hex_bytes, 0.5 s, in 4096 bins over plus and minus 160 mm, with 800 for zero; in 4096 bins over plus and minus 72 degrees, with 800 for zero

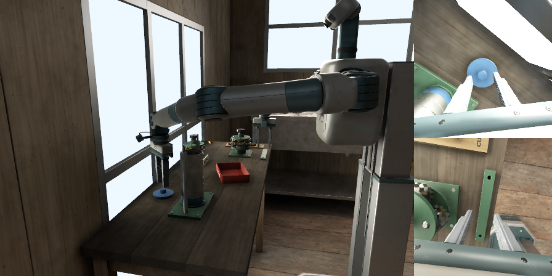R 330 463 1745, 0 100 -1, 97 0 -25, 52. L -188 463 1184, 0 100 0, -51 0 86, 50. Base. Camera 1323, 0 23 97, 100 1 0

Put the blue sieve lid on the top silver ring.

81D80780C8008008009878007F68158008008009C1800800800
